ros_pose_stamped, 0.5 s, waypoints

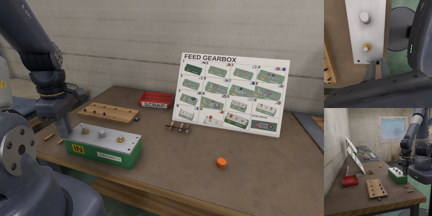R 292 118 82, 0 0 -100, -95 -31 0, 17. Base. Camera -19 -273 394, 85 24 -48, 28 -96 2
pose: {position: {x: 0.2917, y: 0.1175, z: 0.0822}, orientation: {x: -0.810, y: 0.587, z: -0.001, w: 0.000}}
gripper: {position: 0.0166}
base: {forward: 0.0000, left: 0.0000, turn_left: 0.000}

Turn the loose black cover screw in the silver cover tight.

pose: {position: {x: 0.2918, y: 0.1169, z: 0.0818}, orientation: {x: -0.995, y: 0.100, z: -0.004, w: 0.000}}
base: {forward: -0.0001, left: 0.0000, turn_left: 0.000}
